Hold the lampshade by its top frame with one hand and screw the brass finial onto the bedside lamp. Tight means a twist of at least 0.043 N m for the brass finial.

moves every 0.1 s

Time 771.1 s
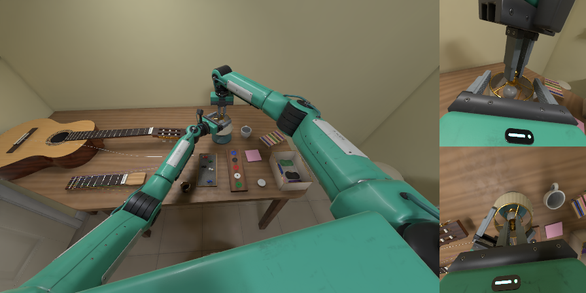C548 R498628421500600500600500499013e556574347 L500629423567509574574500433095e433624294

R499499498500557501500
R499499498500557501500
R498499498500556501500e492506499
R498499498501556501500
R498499499501557501500
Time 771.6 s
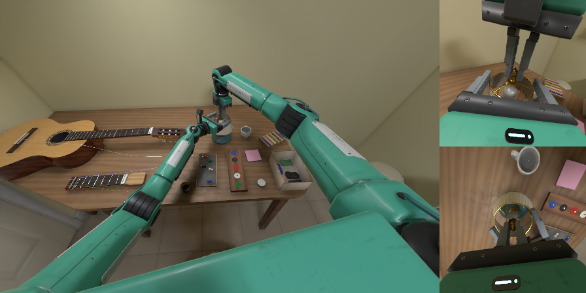C548 R498628421501600500542500409013e555577347 L500629423567509574574500433095e433624294

R498499499501557501500
R498499499501557501500
R498499499501556501500
R498499500501556501500e491507498
R498499500501557501500
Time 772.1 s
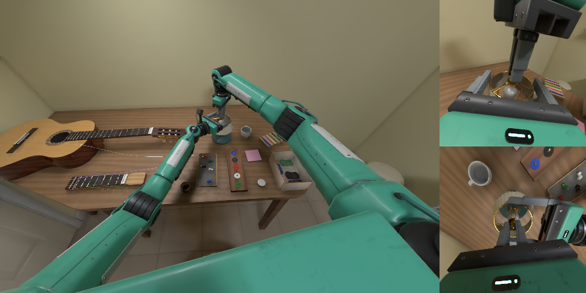C548 R498628421501600500452500412013e554579346 L500629424567509574574500433095e433624294

R498499500501557501500
R498499500501557501500
R499499500501556501500
R499499500501556501500
R499499500501557501500
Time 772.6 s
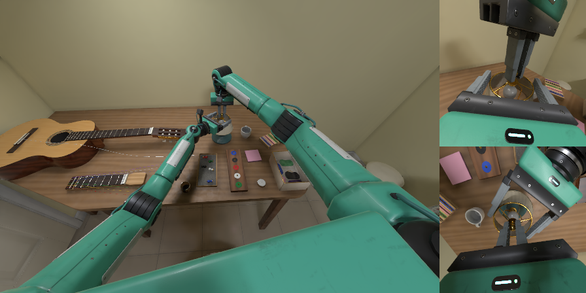C548 R498628420500600500400500506013e553582346 L500629424567509574574500433095e434624294

R499499500501557501500
R499499500501557501500e490506499
R499499500500557501500
R499499500500557501500
R499499500501556501500
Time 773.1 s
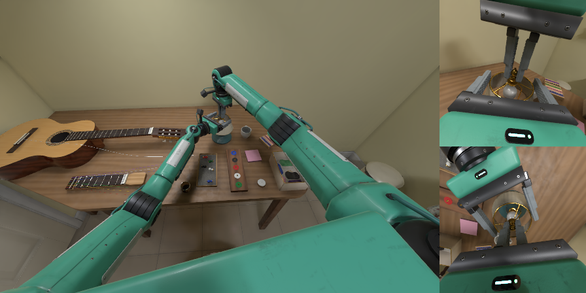C548 R498628421500600500454500589013e551585345 L500629423567509574574500433095e434624294

R500499500501556500500
R500499500501557500500
R500499499501557501500e490507498
R500499499501557501500
R499499499500544501500
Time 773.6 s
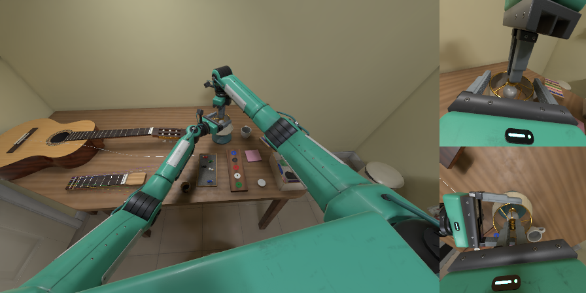C548 R498628421500600500543500590013e549589343 L500630423567509574574500433095e434624294

R499499499500522500500
R499499499500506500500
hold
hold
R500499499500499500510
R500499499500499500509
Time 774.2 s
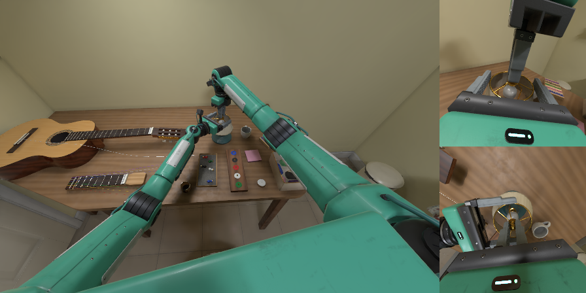C548 R498628421500600500560500580013e547589343 L500630423567509574574500433095e433624294

hold
hold
R500499498500488500500
R500499498500466500500
R500499499500450500500
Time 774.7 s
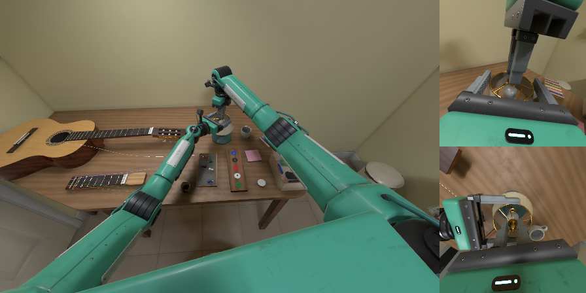C548 R498629421500600500541500591022e548588344 L500630423567509574574500433095e434624294

R500499499500445500500
R500498499501444500500
R500498498501444499500
R500499498500444499500
R499499499500444499500e497494502
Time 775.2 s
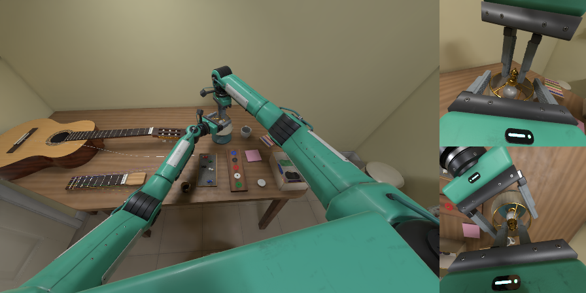C548 R498629421500600500445500583022e551585345 L500630423567509574574500433095e433624294

R500498499500444500500
R500499498500444500500
R501499499500444499500
R500499499500444499500
R499498499500444500500
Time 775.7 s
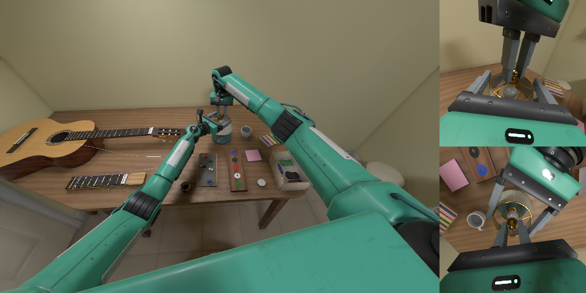C548 R498628421500600500400500496022e553581346 L500629423567509574574500433095e433624294

R500498498500444500500
R500499498500444499500e497497500
R500499499500444499500
R499499499500443500500
R500498499500444500500
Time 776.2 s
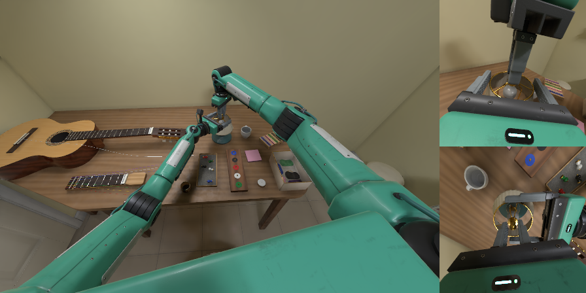C548 R498629421500600500451500413022e554579346 L500629423567509574574500433095e434624294

R500498498500444499500
R500499498500444499500
R500499498500444500500
R500499499500444500500
R500499499500444499500e495498500
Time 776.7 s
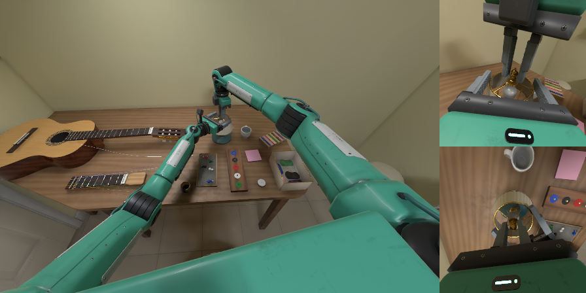C548 R498628421500600500548500413022e556576347 L500629423567509574574500433095e433624294

R500499498500444499500
R499499498500444499500
R500498499500444499500
R500499499500444499500
R500499498500444500500
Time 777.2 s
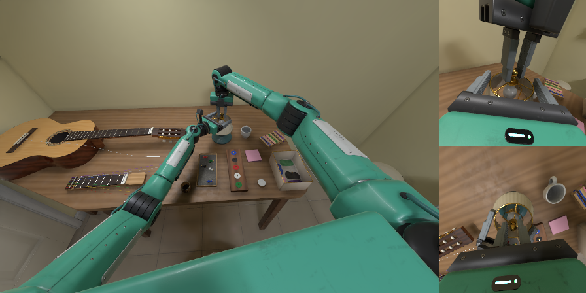C548 R498628421500600500600500495022e556574347 L500629423567509574574500433095e433624294

R500498498500456500500
R500498499500477499500
hold
hold
hold
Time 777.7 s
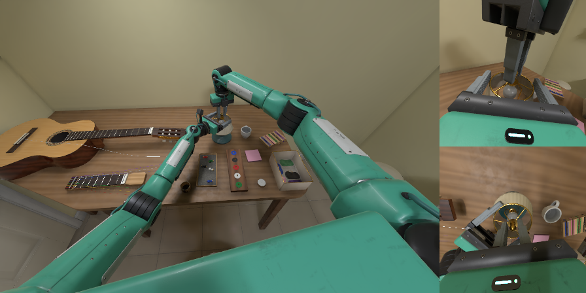C548 R498628421500600501594500535022e556573347 L500629423567509574574500433095e433624294

R500499498500500500491
hold
hold
R500499498500500500494
hold
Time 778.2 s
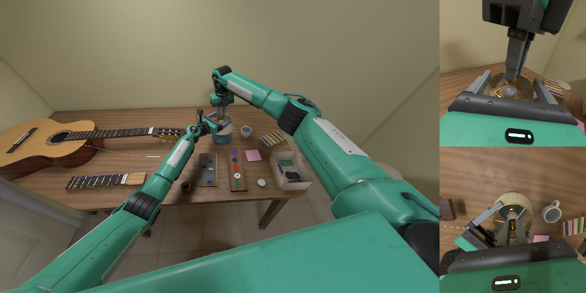C548 R498628421500600500593500536013e557573347 L500629423567509574574500433095e433624294

R500499498500500500494
R500499498500513500500
R500499498500534501500
R499499498500550501500e492507499
R499499498500555501500
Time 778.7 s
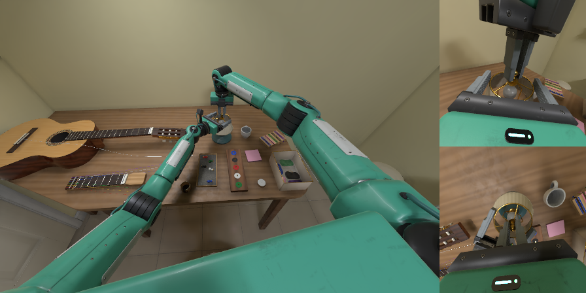C548 R498628421500600500599500484013e556575347 L500629423567509574574500433095e433624294

R499499498500556501500
R499500498500556501500
R499500498500556501500
R498500499501556501500
R498500499501556501500
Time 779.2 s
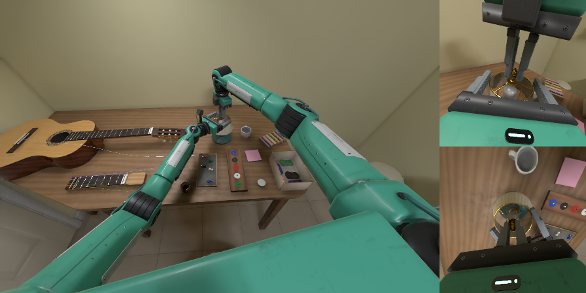C548 R498628421501600500548500412013e555577347 L500629423567509574574500433095e433624294

R498500499501557501500
R498500499501557501500
R498500500501556501500e493506498
R498500500501556501500
R498500500501556501500
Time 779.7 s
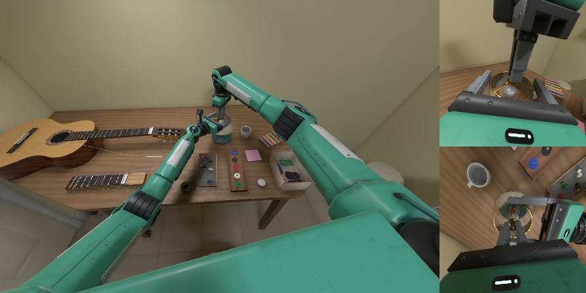C548 R498628421501600500441500419013e554579347 L500629424567509574574500433095e433624294

R498500500501556501500
R498500500501556501500
R498500500501556501500e492507498
R499500500501556501500
R499501500501556501500
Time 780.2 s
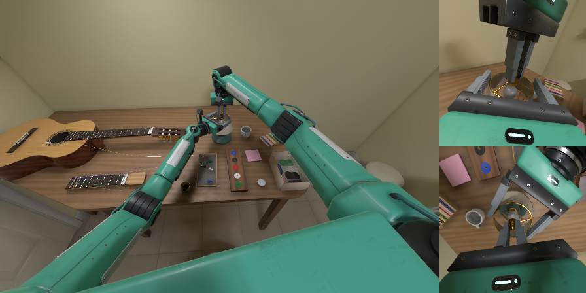C548 R498628420500600500400500498013e553582346 L500629424567509574574500433095e433624294

R499501500501557501500
R499501501501557501500
R499501501501556501500
R499501500501556501500e491507498
R499501500500556501500
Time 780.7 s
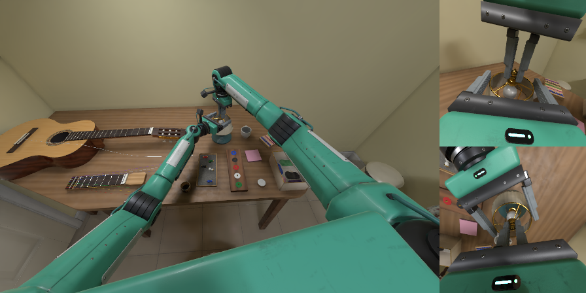C548 R498629421500600500454500589014e551585345 L500629424567509574574500433095e434624294

R499501499500557501500
R499500499500557500500
R499500499501556500500
R500500499501557500500
R500500499500545501500
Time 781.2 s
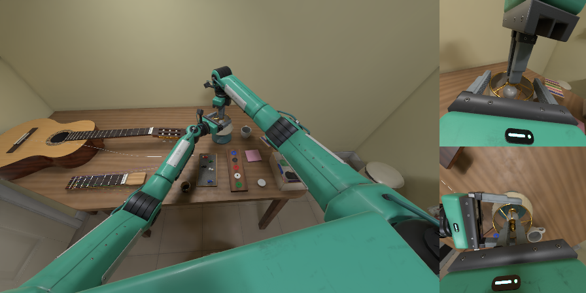C548 R498629421500600501543499590013e549588344 L500629423567509574574500433095e434624294

R500500499500523501500
hold
hold
R500500498500500500523 L500499498500500500515
hold
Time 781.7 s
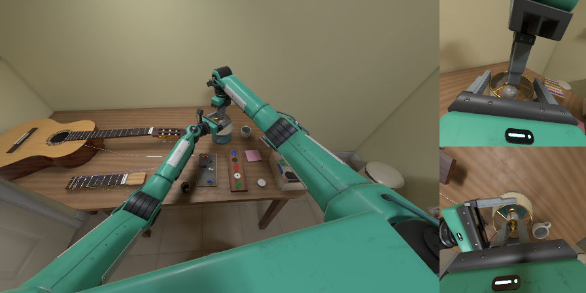C548 R498629421500600500561500580032e549588343 L500630423567509573574500433105e434624294

hold
R500498499
R500497499500499500500 L498496498
R500489498500496500500e493496502 L494492494
R500478498501492500500 L490487488
